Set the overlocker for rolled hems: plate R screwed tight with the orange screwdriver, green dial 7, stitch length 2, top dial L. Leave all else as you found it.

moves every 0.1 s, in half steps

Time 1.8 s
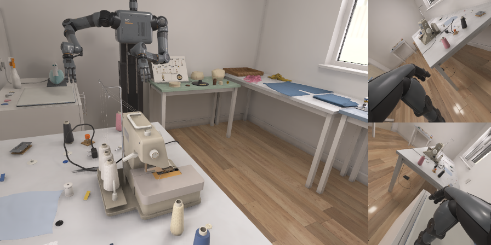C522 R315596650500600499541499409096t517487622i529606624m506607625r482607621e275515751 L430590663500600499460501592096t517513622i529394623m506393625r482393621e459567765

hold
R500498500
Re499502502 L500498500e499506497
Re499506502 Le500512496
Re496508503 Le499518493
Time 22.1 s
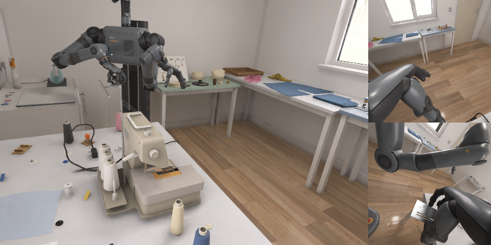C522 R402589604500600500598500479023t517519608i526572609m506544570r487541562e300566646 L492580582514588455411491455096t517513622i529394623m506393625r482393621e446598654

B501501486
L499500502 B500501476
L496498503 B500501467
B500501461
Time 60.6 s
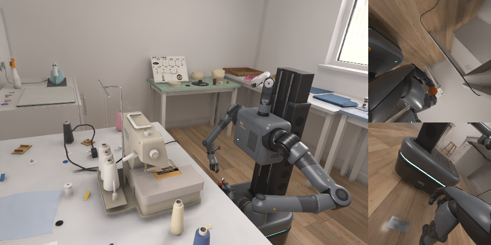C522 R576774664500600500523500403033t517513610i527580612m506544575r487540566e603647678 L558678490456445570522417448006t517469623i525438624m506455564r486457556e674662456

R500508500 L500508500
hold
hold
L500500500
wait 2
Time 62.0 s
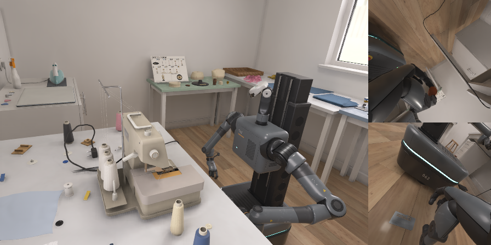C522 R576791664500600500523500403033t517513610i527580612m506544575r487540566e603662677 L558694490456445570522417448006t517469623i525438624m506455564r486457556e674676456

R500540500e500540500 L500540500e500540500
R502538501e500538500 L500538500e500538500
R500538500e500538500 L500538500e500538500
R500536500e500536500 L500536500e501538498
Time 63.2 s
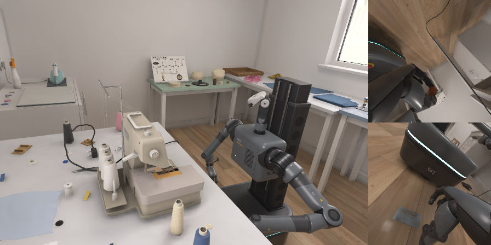C522 R577804664500600500524500403033t517513610i527580612m506544575r487540566e603676677 L558705490456445570522417448006t517469623i525438624m506455564r486457556e674690456

R512552497498496499500t500501500i500500499m500499500
R515556496500496500500t501504499i500497499m500500499r500500499
R517558497500496500500t500507499i499494498m500500497r500500497
R516552499500496500500t500499499i500501499m500500501r500500501
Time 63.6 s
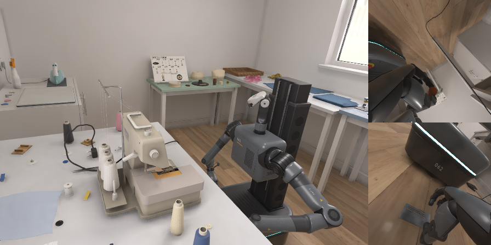C522 R580816663500600499526499404025t517518609i526575610m506544573r487540565e603687672 L558705490456445570522417448006t517469623i525438624m506455564r486457556e674690456

R515540501m500500501
R516530503r500500502
R513524504i500501500
R512520503
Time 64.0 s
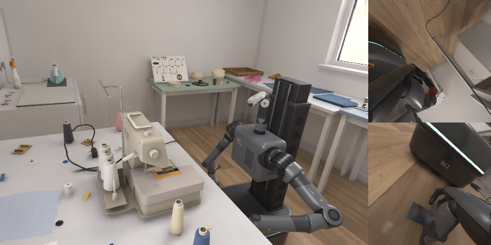C522 R583823664500600499527499404031t517514609i527579610m506544575r487540567e603694668 L558705490456445570522417448006t517469623i525438624m506455564r486457556e674690456

R505510503
hold
hold
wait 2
R500506500
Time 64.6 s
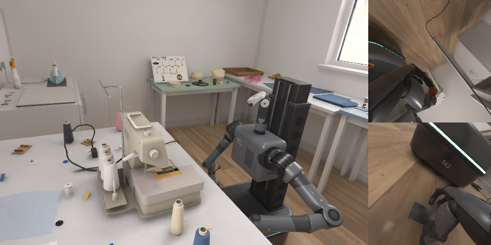C522 R583823664500600499527499404031t517514609i527579610m506544575r487540567e603695668 L558705490456445570522417448006t517469623i525438624m506455564r486457556e674690456

R500514500500498500500
R500516500
R499514502500498500500
hold
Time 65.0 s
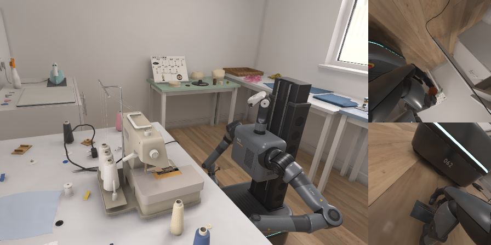C522 R584826664500600499528499404031t517514609i527579610m506544575r487540567e601698666 L558705490456445570522417448006t517469623i525438624m506455564r486457556e674690456

R500504500
R500502500
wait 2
R500504500
R500506500
hold
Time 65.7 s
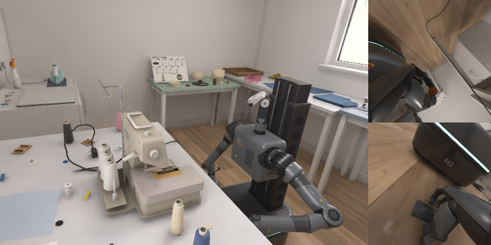C522 R583827664501600499528499404031t517514608i527579610m506544575r487540567e601699665 L558705490456444570522417448006t517469623i525438624m506455564r486457556e674690456

Rt500500501
hold
Ri500500501
Rt500499502
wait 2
Rt500504499i500495499
R500504500
hold
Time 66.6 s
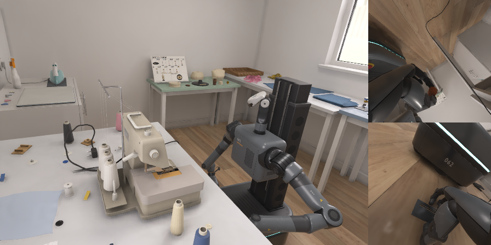C522 R584827665501600499529499404027t517516608i527576609m506544575r487540567e601699665 L558705490456445570522417448006t517469623i525438624m506455564r486457556e674690456

Rt500505499i500495499
Ri500495500
Rt500504500i500500499
Rt500500499i500498500
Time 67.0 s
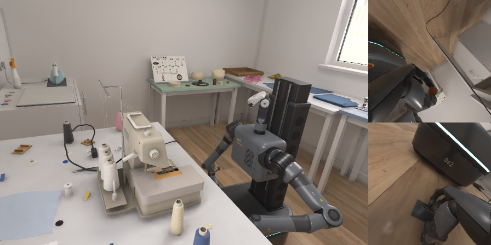C522 R583827664501600499528499404023t517519608i526573609m506544575r487540567e601699665 L558705490456445570522417448006t517469623i525438624m506455564r486457556e674690456

Rt501502499i500496498m500500498r500500498
Ri500495499m500500497r500500497
Rt501504500i500495499m500500497r500500497
R500496500t500505500m500500497r500500497
